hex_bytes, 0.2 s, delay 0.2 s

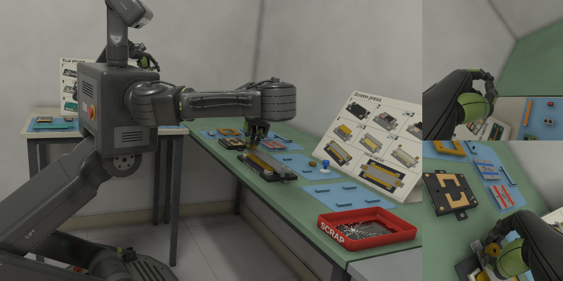R 176 350 1177, 1 100 -1, 56 0 83, 17, tips 17 32 123, 23 60 124, 7 67 125, -10 42 57, -22 41 52. L -283 173 1602, 17 94 30, -49 34 -80, 0, tips 33 -78 94, 29 -110 121, 5 -40 64, -10 -37 59, -22 -38 55. Base. Camera 403, 2 28 96, 100 -8 0

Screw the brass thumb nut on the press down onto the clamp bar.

7FA8008018077FED53F8E81B8397E97F87EB7FA7FB7D87EF8008008008008008008037FA805800800800FFF800800800800800800800800800800800800800800800800800800
